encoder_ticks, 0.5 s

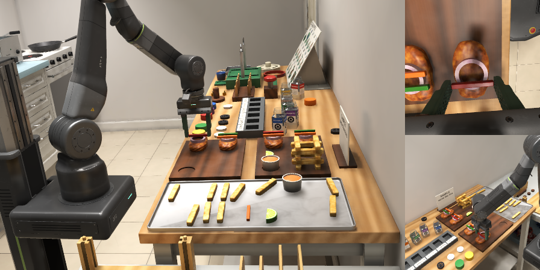R joints -51 28 103 0 48 138, 359 268 64, 0 0 -100, -100 -5 0, 65. Torso joints 441. Base. Camera 698 -1141 580, -21 92 -34, 98 19 -9
1465,2369,3226,2047,2596,3624,65,441,0,0,2048

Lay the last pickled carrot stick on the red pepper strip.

1466,2363,3224,2047,2603,3622,70,441,0,0,2048
